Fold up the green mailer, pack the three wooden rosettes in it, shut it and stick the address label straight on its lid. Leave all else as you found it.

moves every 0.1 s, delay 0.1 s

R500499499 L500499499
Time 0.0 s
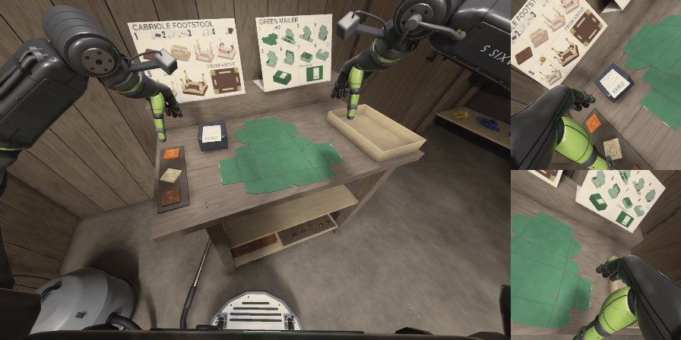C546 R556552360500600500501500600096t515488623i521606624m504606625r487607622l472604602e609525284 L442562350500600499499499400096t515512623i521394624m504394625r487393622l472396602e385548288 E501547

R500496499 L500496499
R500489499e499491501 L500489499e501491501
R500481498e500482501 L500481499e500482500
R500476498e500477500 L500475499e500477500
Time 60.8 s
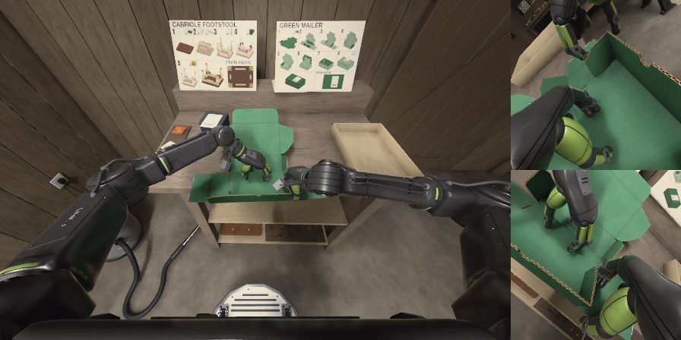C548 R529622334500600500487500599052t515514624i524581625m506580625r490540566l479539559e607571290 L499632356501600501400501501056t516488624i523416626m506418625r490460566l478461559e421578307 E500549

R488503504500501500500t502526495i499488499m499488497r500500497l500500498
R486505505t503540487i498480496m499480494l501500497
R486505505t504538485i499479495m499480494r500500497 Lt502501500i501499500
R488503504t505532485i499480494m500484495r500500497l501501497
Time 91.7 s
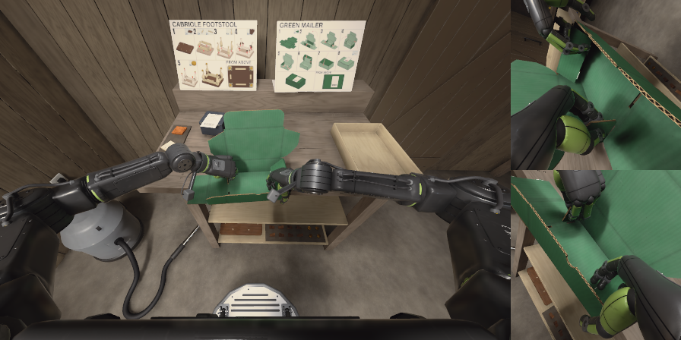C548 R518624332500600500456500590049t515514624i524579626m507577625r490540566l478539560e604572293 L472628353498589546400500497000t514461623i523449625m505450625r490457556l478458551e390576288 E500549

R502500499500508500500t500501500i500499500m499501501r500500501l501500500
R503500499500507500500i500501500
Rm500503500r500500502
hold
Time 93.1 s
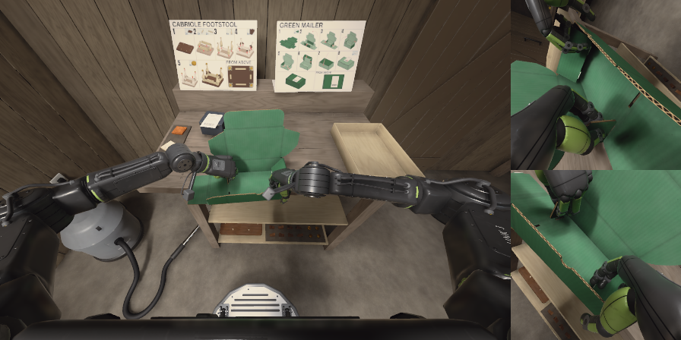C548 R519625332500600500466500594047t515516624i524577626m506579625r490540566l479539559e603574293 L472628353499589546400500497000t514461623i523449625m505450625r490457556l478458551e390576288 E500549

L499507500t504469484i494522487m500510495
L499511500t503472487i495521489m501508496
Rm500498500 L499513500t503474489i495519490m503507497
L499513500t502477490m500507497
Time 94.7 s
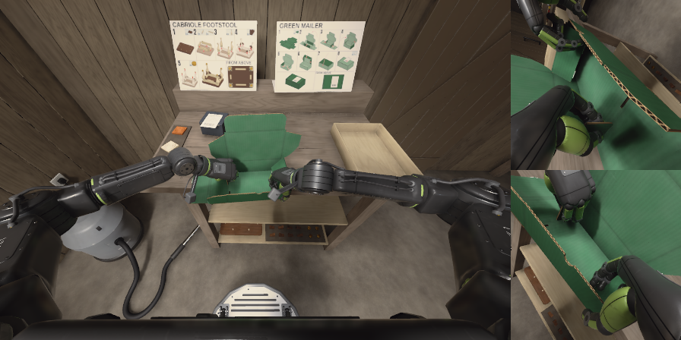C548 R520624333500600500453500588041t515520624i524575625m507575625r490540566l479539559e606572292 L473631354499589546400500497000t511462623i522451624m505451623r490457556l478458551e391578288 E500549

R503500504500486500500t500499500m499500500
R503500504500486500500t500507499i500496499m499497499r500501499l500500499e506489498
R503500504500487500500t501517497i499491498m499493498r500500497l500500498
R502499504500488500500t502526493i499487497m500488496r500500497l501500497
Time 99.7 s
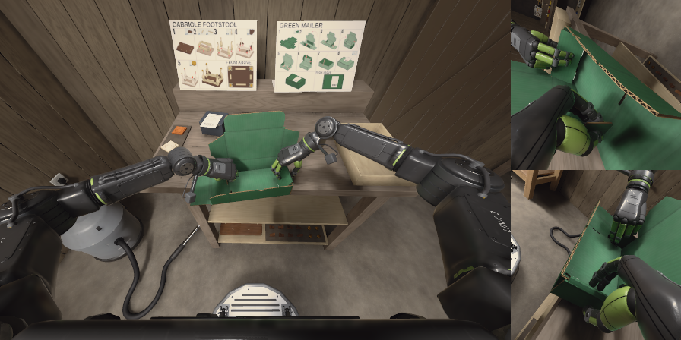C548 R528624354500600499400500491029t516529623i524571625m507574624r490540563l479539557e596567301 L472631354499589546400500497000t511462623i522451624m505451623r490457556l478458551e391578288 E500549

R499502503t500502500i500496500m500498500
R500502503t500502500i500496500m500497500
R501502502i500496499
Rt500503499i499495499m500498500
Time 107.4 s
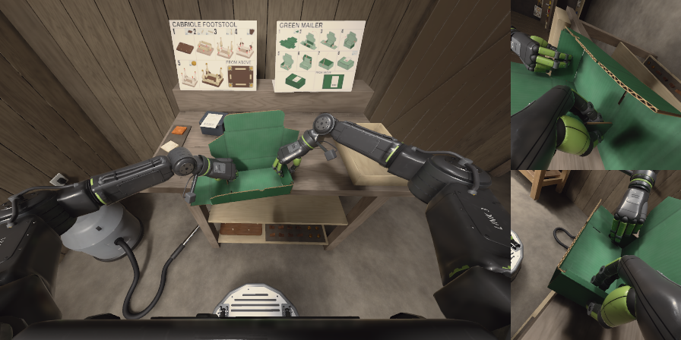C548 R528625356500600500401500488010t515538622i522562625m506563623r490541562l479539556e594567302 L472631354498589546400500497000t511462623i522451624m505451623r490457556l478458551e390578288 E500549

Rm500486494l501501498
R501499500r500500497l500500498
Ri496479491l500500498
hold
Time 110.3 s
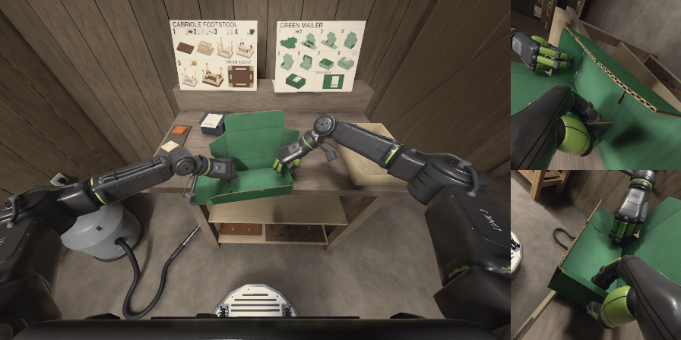C548 R529625356499600500401499488013t515536623i524563625m506564623r490543555l478542551e594568302 L472631354499589546400500497000t511462623i522451624m505451623r490457556l478458551e391578288 E500549

R505501496500507499500t501499500i500500499m500500499e510495495
R505502494500513500500t500491500i500504499m500505500r500499501l500499501
R505501493500515500500t500489501i500506500m500508501r500499502l500500503
R505502492499516500500t500488501i500508500m500511502r500498506l500499503
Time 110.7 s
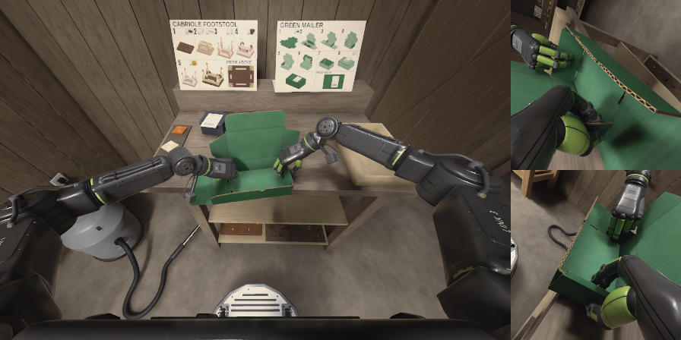C548 R529625355499600501400499501022t515531622i524568625m506570623r490543556l478541552e600567299 L473631354499589546400500497000t510462623i522451624m505451623r490457556l478458551e391578288 E500549

R505503492499517500500t500492501m500510502l501497504
R505504491499517499500t500493501i500505500m500510501r501497507l501498504
R504505490499516499500t500495501i500502501m500507501r501498507l501499504
R504506490499516500500t500494501i500503501m500506501r500499507
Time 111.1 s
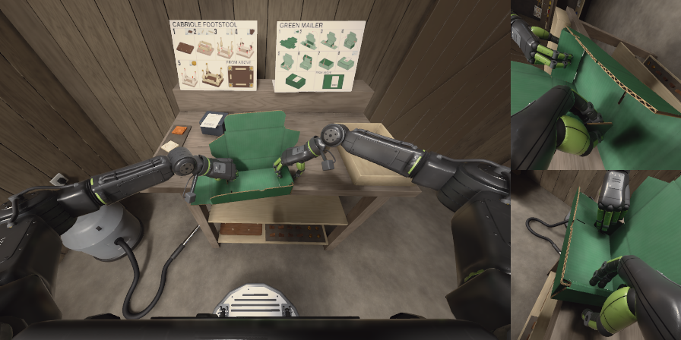C548 R530624352500600501403500525044t515520624i524576625m506583625r490540565l478539557e606565294 L472631354499589546400500497000t511462623i522451624m505451623r490457556l478458551e391578288 E500549

R504506490498516500500i499503500e511494491
R503507489498516500500t500495500i499505500m501504500l500500501e509492493
R502507489498517500500i500503500r500499500e508495493
R501507489498517500500t500495500i500503500m500502499r500499498
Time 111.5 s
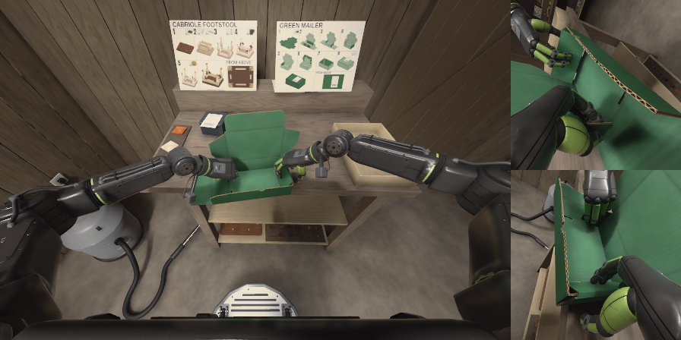C548 R530624349500600502412499547056t515515624i523580625m507590626r490541571l479539559e610562291 L472631354499589546400500497000t511462623i522451624m505451623r490457556l478458551e391578288 E500549

R500507491498516500500r500499497
R500506492497516500500t500495500i500504500m500501499
R498504492498516499500m500499500r500500498
R497503493499516499500t500495500i500505500m499500500
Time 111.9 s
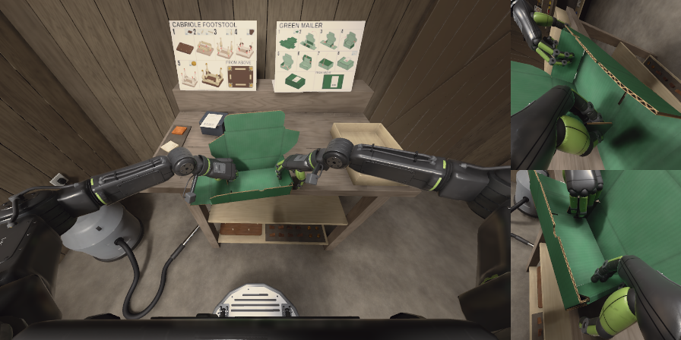C548 R530625346499600501426499567065t515510625i524584626m507595625r490540569l479539559e611562290 L472631354498589546400500497000t511462623i522451624m505451623r490457556l478458551e390578288 E500549

R496502494499516500500r500500498
R496501494499516500500t500496500i500504500m499500500
R495501495499516500500i500502500r500500498
R495501497499516500500m499498501
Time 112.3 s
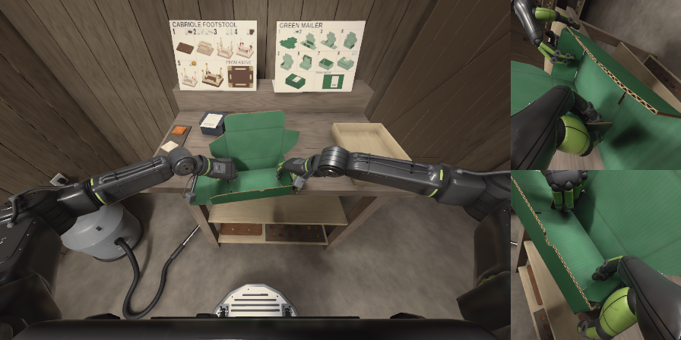C548 R529626344500600500445500583073t515505625i524589626m507597625r490540567l479539559e610565290 L472631354498589546400500497000t511462623i522451624m505451623r490457556l478458551e390578288 E500549

R495500497500516500500m499496501
R494500498500515500500t500502500i500498500m499494501
R495501500500511499500m500489500e491502508
R497501501500505499500t501509500i500496500m500496500
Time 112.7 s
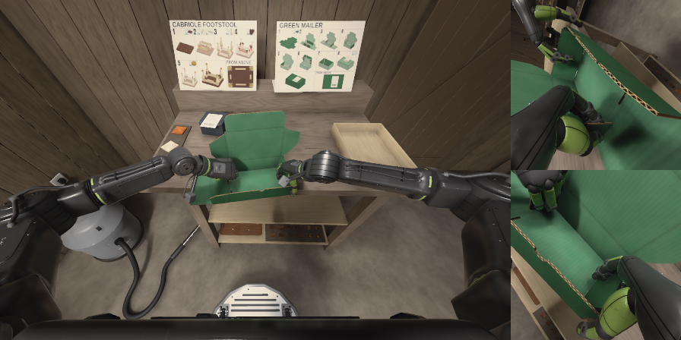C548 R526626343499600500465499594072t515505625i524588626m507595626r490540566l479539559e606568293 L472631354498589546400500497000t511462623i522451624m505451623r490457556l478458551e390578288 E500549

R498501502t501524498i499489500m499490499r500501498l501501498
R498501503t502529496i499485499m499487499r500500497
R499500503499499500500t503537490i499480497m499480497r500500497l501500497
R499500503499498500500t503530492i499487498m499485498r499500497l500500498
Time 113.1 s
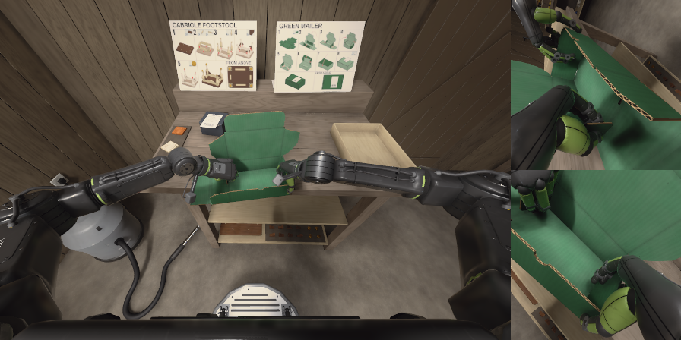C548 R526626344500600501468500595044t515521624i523574625m507584625r491540563l479540557e606568294 L472631354498589546400500497000t511462623i522451624m505451623r490457556l478458551e390578288 E500549

R498500503t503524493i500488498m499486498l500500498
R497501502t501511498i500495500m499493500r499500497l500500498
R497502501t501504499i501501501m499498500r500500497l500501498 L499511499498501501500
R497504501t500501500i501505502m500501501l500501498
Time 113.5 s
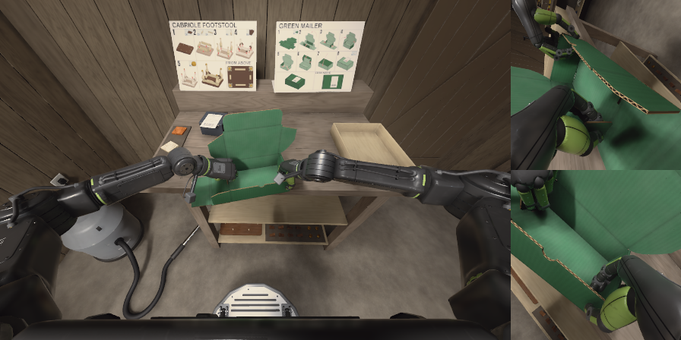C548 R526626345500600500467500594021t515531623i522561623m506572624r490541561l479540555e606568293 L472631354498589546400500497000t511462623i522451624m505451623r490457556l478458551e390578288 E500549

Rt500499500i501506501m500503500r500501497l500501498
Rt500498501i500505501m500504501l500501498
Rt500498501r499501499l500501499
Rt500500501i500500501m500501501r499500501l500500501
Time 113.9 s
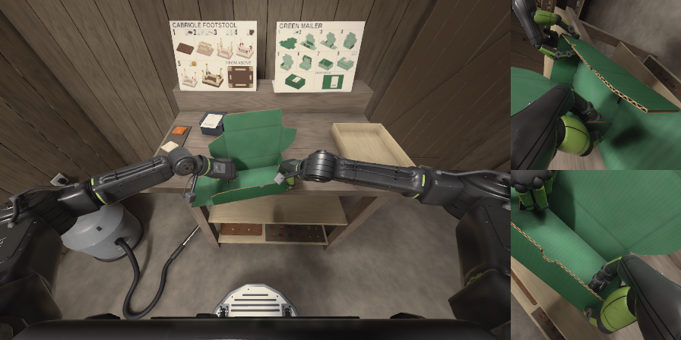C548 R526626345500600501467499594030t515527624i523568625m507574624r491542558l478541552e606568293 L472631354498589546400500497000t511462623i522450624m505451623r490457556l478458551e390578288 E500549

Rr499500502l500499502
Rr500500503l501499503
Ri500499500r500500504l501499503
R498504500499501500500t500497500i500502500m499503500
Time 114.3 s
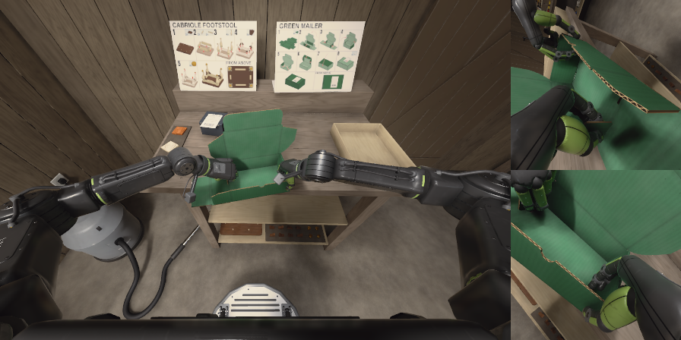C548 R526626345500600501467499594030t515527624i523567626m507575625r490541559l479540555e606568293 L472631354498589546400500497000t511462623i522450624m505451623r490457556l478458551e390578288 E500549

R499504501499503500500t500486500i500514500m499507500r499500504l500499502
R500504501499504499500
R501503501499504499500i500509500m499504501r500500505l500499502
R503502501500504500500t500495500i500504500m499504501r500500503l500500502
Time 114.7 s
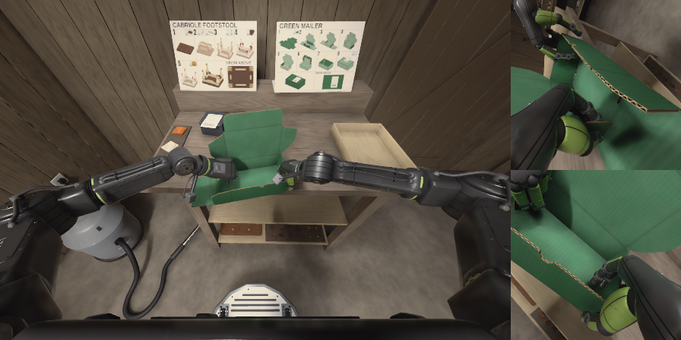C548 R527627345500600501472499596050t515515624i523580626m507579625r490540563l479539557e605569294 L472631354498589546400500497000t511462623i522451624m505451623r490457556l478458551e391578288 E500549

R503502501500504500500m499504501r500500504
R503502502m499505501l500500501
R503502502m498505501r500500503
Rr500500503
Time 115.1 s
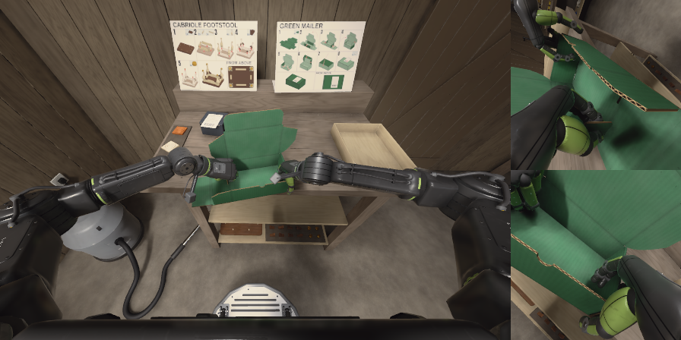C548 R527627345500600501476499597056t515512624i523582626m508582626r490540566l478539559e605569294 L472631354498589546400500497000t511462623i522451624m505451623r490457556l478458551e391578288 E500549

Rm497505500r500500503
hold
Rm496504500
Rm496504500
R503504502
R503505502
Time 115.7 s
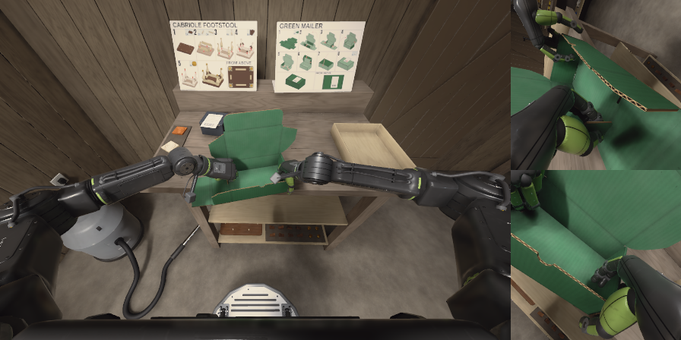C548 R527627345500600502475498597056t515511624i523582626m507582625r490540565l478539559e605569294 L472631354498589546400500497000t511462623i522451624m505451623r490457556l478458551e391578288 E500549

R503506502m496505500
R503507502499502500500
Rr500500504
hold
R502506501
R501504500m495506501
R500503500
R498502500m495505500
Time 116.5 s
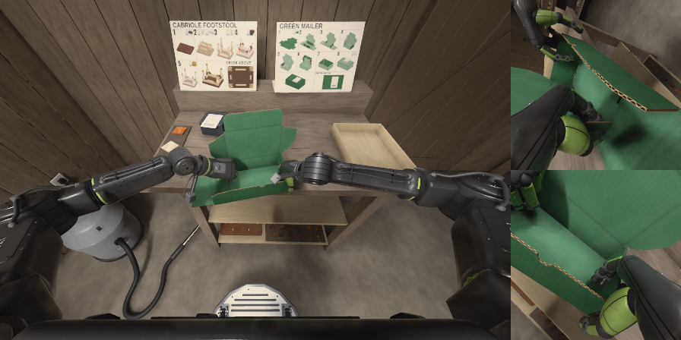C548 R527627345499600501476499597056t515511624i523582626m507582626r490540566l478539559e605569294 L472631354498589546400500497000t511462623i522451624m505451623r490457556l478458551e391578288 E500549

R495500500
R493498499
R490497499
R489496500 L498511498
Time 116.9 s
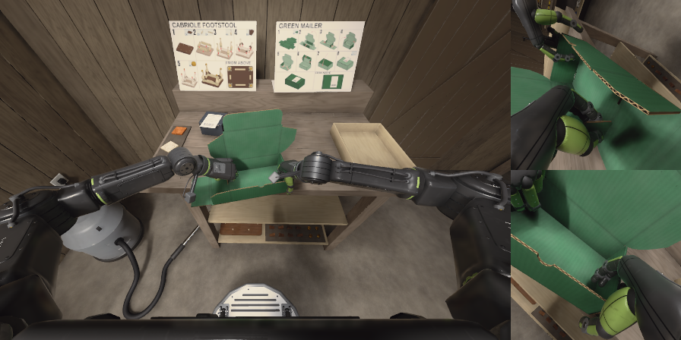C548 R526626344499600500477500597056t515511624i523582626m506583625r490540567l478539559e603570295 L472631354498589546400499497000t511462623i522450624m505451623r490457556l478458551e390578288 E500549

R490496501
hold
Rm497501500
R497501499m498500500r499501501
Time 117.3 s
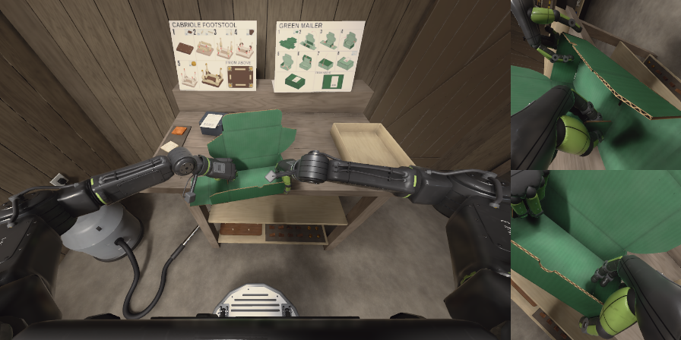C548 R524625344499600501477499597058t515511624i523582626m503586625r490540568l478539559e603569295 L472631354498589546400500497000t511462623i522450625m505451623r490457556l478458551e390578288 E500549

R497501497t500499500i500501500m499500500
R497500488499498499500r499501500 L499509498
R497500478499497499500m501500500 L499506498
R500501474499497499500m501499500r500500499e507498495 L498504499
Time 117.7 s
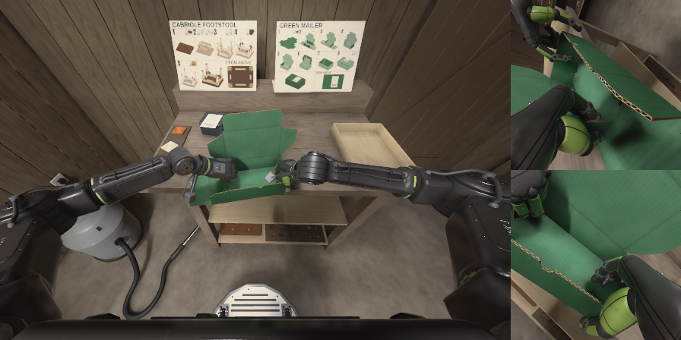C548 R523625341500600501476499597059t515511624i523583626m502586625r490540568l478539559e603570294 L472631354498589546400499497000t511462623i522450625m505451623r490457556l478458551e390578288 E500549

R502501474m502498500r500500499 L498502500
R500501481499502500500m501497500 L498502503499503501500
R497500489500506500500m502496500r500500499 L499502506499506501500
R495500493500507500500r500500499 L499502508499507501500m499519488r500500499
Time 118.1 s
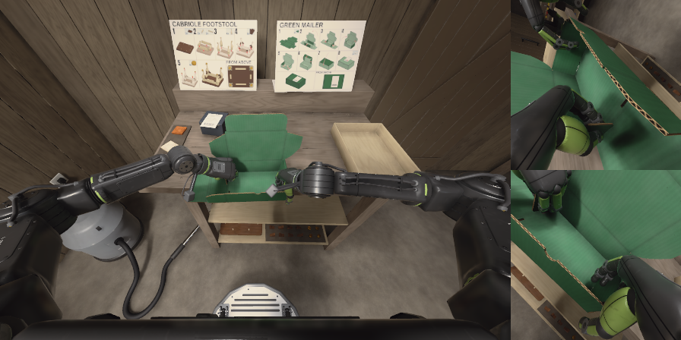C548 R523624332500600500478500597059t515511624i523583626m505586626r490541567l478539559e604570293 L472631354499589545400499501000t511462623i522451624m505450624r490457556l478458551e391577289 E500549

R494500494499507500500m502496499r500500499 L499502508499507500500
R494500494499507500500r500500499 L499502508500507500500
R494500493500507500500 L499502507500507501500
R493500493500507500500 L500502507499507501500
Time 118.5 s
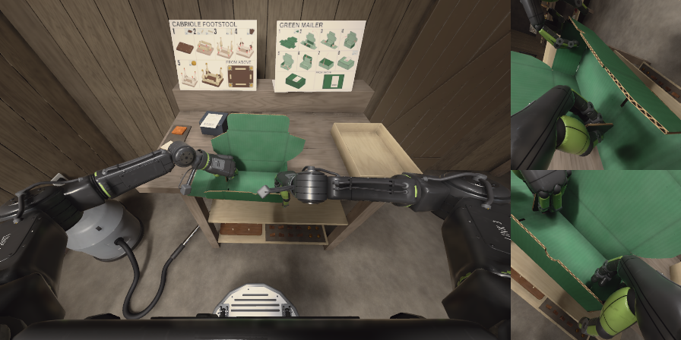C548 R521624330500600500488500599058t515511624i523583626m507583625r490541566l478539559e600572296 L472631357504589545401499512000t511462623i522451624m506450624r490457556l478458551e393577290 E500549

R494500494500507500500r501500499 L500502507499507500500
L500502505500504500500
R499500499m499499500
R500500499r500499500
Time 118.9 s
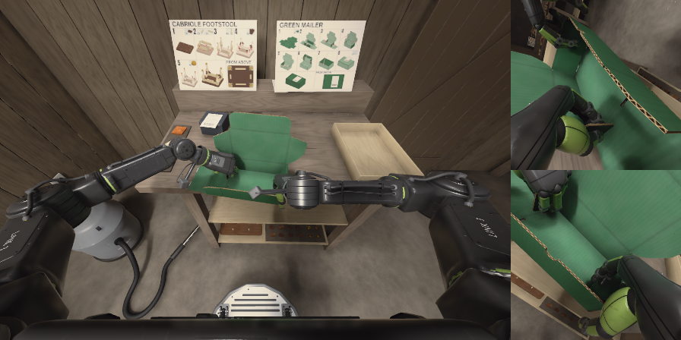C548 R519625328500600501496499600057t515511624i523583626m507583625r491541566l478539559e597574297 L473631360508589544402499519000t511462623i522451624m506450624r490457556l478458551e395578292 E500549

R500500499499501500500
Rm499499501
R500500499500500500500r499500500
hold
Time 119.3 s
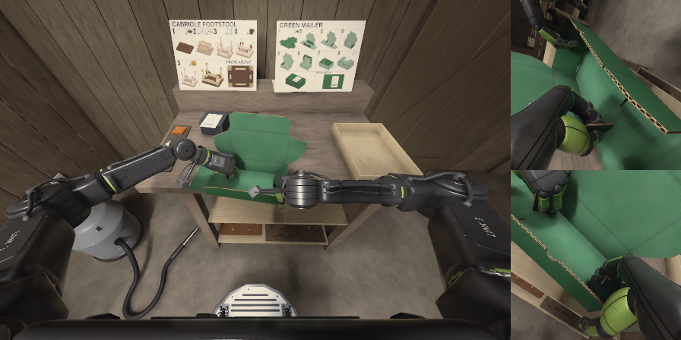C548 R519624328500600500497500600058t515511624i523583626m507583625r491540566l478539559e597574298 L473631360508589544402499519000t511462623i522451624m506450624r490457556l478458551e395578292 E500549

Rm499499500
hold
R500500500
R500498503500498499500
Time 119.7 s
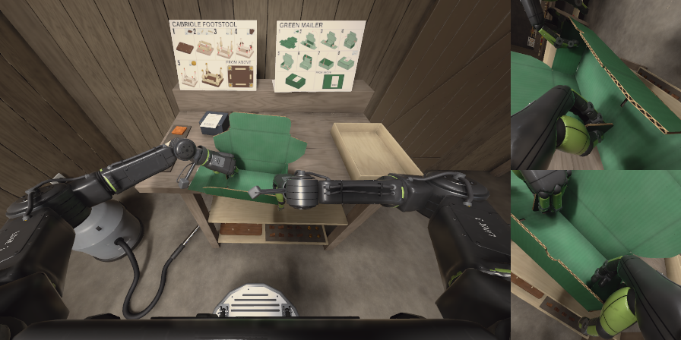C548 R519625328500600500496500600058t515511624i523583626m506583626r490540566l478539559e597574298 L473631360508589544402499519000t511462623i522451624m506450624r490457556l478458551e395578292 E500549

R501496507500497499500
R502497510500497500500m499500500 L499502500
R504499511 Lt511460477i496517491m498520487
R505499511500498500500m499501500e504494499
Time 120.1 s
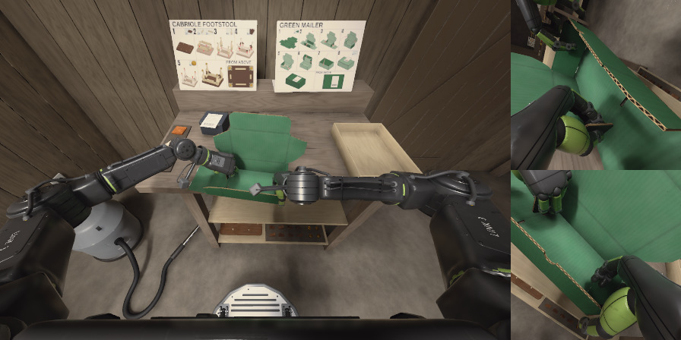C548 R519624331500600500492500600057t515511624i523583626m506582625r490540566l478539559e598573297 L473631360508589544402499519000t511462623i522451624m506450624r490457556l478458551e395578292 E500549

R505499511500498500500m500501500r500501500e505494499 L499502499
R505499509500497500500e506495498 L500502499499498501500
R506499508500496500500m500501500 L501502498499495501500
R507499507500495500500 L502502498499494500500
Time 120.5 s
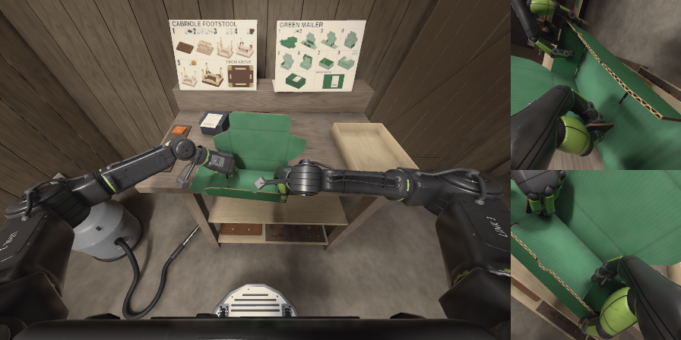C548 R521623336500600500488500599057t515511624i523583626m506583625r490540566l478539559e600570297 L473631360507589544401499517000t511462623i523452624m506450624r490457556l478458551e395577291 E500549

R507499507500495500500m500501500 L502502499500494500500
R507499508500495500500 L503502499500494500500
R506499507500496500500 L502502499499495501500
R504499504500498501500 L501504499499497501500
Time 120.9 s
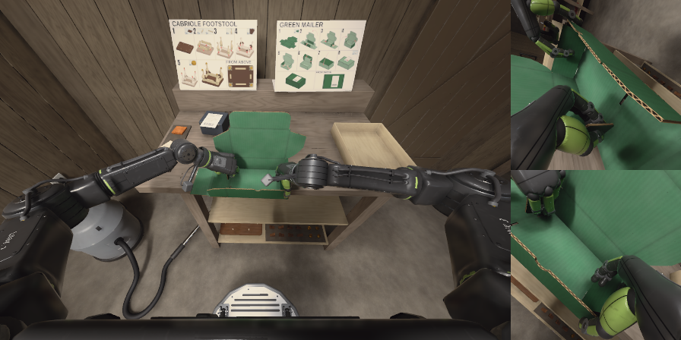C548 R524623340500600500481500598058t515511624i523583626m506584625r490541566l478539559e603568295 L474631359503589545400499508000t511462623i523452624m506450624r490457556l478458551e395577291 E500549

L501506499
L500508499
L499510499
R500500500 L499510499
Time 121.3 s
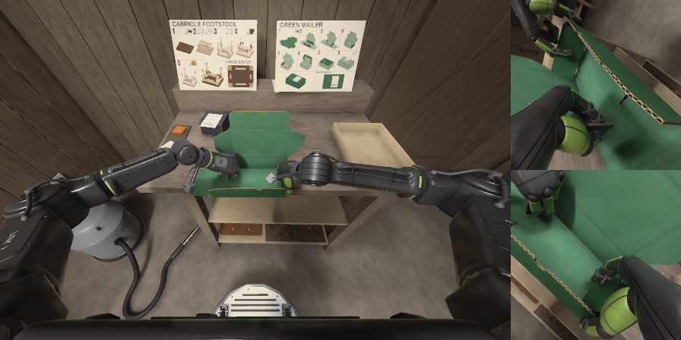C548 R525623341500600500479500598058t515511624i523583626m507585625r490541566l478539559e604568295 L474631360503589546400499507000t511462623i523452624m506450623r490457556l478458551e395578292 E500549

hold
Rm499498500 Lt512459476
hold
R500500500500499499500
R500500502500498499500
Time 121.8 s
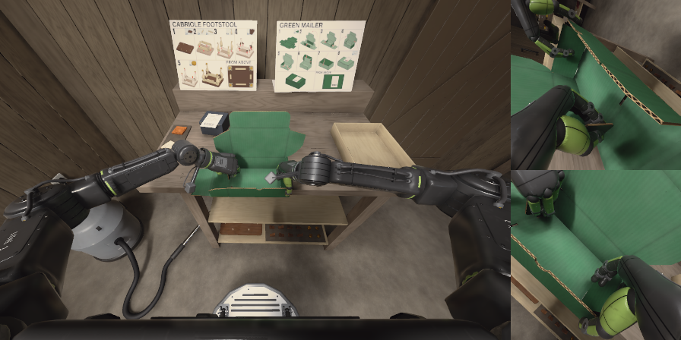C548 R524623341500600500479500598058t515511624i523583626m506584625r490541566l478539559e604569295 L474631360503589546400499507000t511462623i523452624m506450623r490457556l478458551e395578292 E500549

R499500504500498500500
R500499505
R501499504r500500501
R502500503500502500500
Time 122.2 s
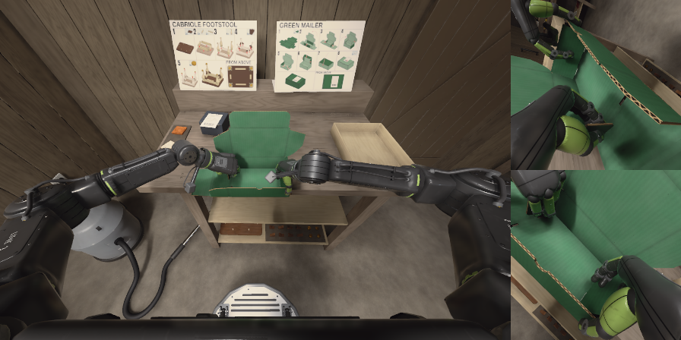C548 R524623343500600500477500597059t515509624i523583626m506582625r490541566l478539559e603568295 L474631360502589546400499507000t511462623i523452624m506450623r490457556l478458551e395578292 E500549

R502500501500505500500
R502500500500507500500r500499500
R503500500500507500500t500502500m500501500 L499510499
Rm500501499
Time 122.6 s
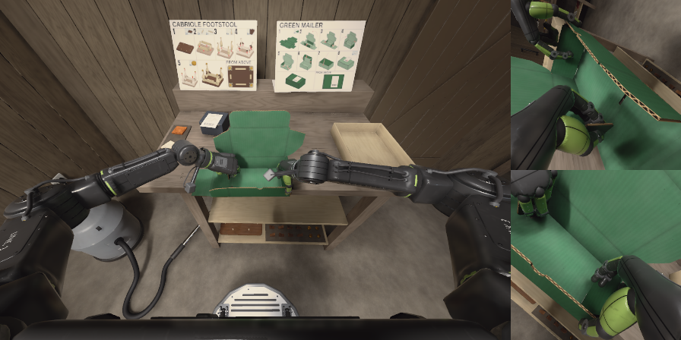C548 R525624343500600500485500599059t515509624i523583626m507583625r490540566l478539559e603569296 L474631360503589546400499507000t511462623i523452624m506450623r490457556l478458551e395578292 E500549

R501500500500502500500
R501500500r500501500
Rm499499500
hold
Rm498499500 Lt512459476i495516492m498520486
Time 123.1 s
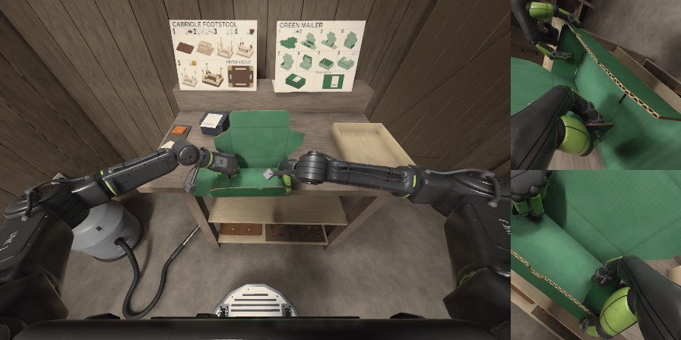C548 R525624343500600500487500599059t515510624i523583626m507584625r490540566l478539559e602569296 L474631360503589546400499507000t511462623i523452624m506450623r490457556l478458551e395578292 E500549

hold
R499500502500499500500 L499511499
R497500504500498500500m499498501 L499512499
R497499505m499499501 Lt510459476i495517490m499517490
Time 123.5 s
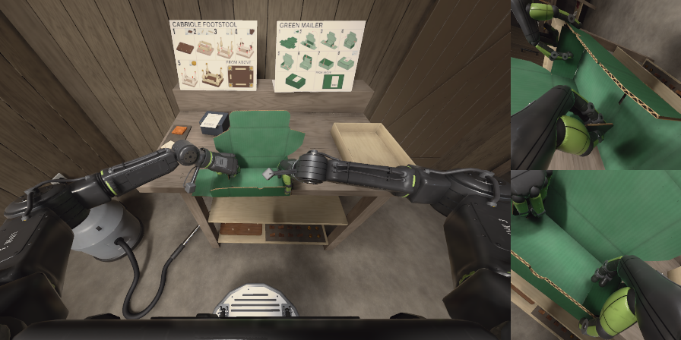C548 R525624344500600500485500599059t514509624i523583626m506583625r490540566l478539559e602569296 L474631360503589546400499507000t511462623i523452624m506451623r490457556l478458551e395578292 E500549

R498499505t501502500
R500500505500502500500
R501500504500504500500m500501500
R502500503500504500500
